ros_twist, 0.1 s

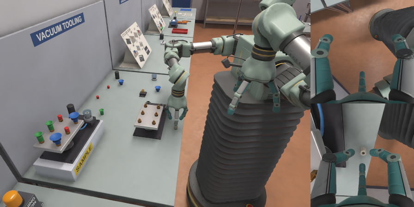R 431 56 62, 0 0 -100, -77 63 0, 43, tips 0 -30 147, 25 15 146, -25 15 146. L 269 328 344, 0 0 -100, 0 -100 0, 142, tips 0 82 147, 71 -41 147, -71 -41 147. Base. Camera 611 817 700, -8 -81 -57, -100 10 1

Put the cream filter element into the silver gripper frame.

right_twist: {linear: {x: 0.000, y: 0.001, z: -0.019}, angular: {x: 0.00, y: 0.01, z: 0.08}}
right_gripper: {position: 0.043}
right_thumb: {thumb_x: 0.000, thumb_y: 0.000, thumb_z: 0.000}
right_index: {index_x: 0.000, index_y: 0.000, index_z: 0.000}
right_middle: {middle_x: 0.000, middle_y: 0.000, middle_z: 0.000}
left_twist: {linear: {x: 0.000, y: 0.000, z: 0.000}, angular: {x: 0.00, y: 0.00, z: 0.00}}
left_gripper: {position: 0.142}
left_thumb: {thumb_x: 0.000, thumb_y: 0.000, thumb_z: 0.000}
left_index: {index_x: 0.000, index_y: 0.000, index_z: 0.000}
left_middle: {middle_x: 0.000, middle_y: 0.000, middle_z: 0.000}
cmd_vel: {linear: {x: 0.000, y: 0.000}, angular: {z: 0.00}}
